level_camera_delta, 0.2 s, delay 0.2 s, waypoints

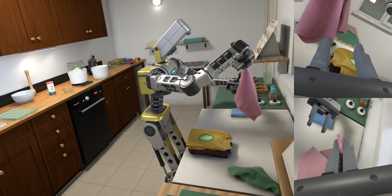R 498 294 1203, 37 63 68, 82 -57 9, 3. L 492 457 1313, -31 -5 -95, -92 -21 32, 39. Base. Camera 1501, -4 31 95, 99 14 0

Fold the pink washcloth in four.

R500499501500500500497 L502500498499506496500 B501500500
